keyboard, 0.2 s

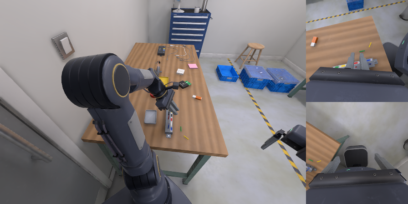R 419 406 140, 0 100 0, 56 0 -83, 110. L 116 478 410, 60 79 -13, -38 13 -92, 15. Camera 1397, 0 71 70, 100 0 0

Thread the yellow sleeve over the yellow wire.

L> d19 f14 s30 i5 e4 j12 z5
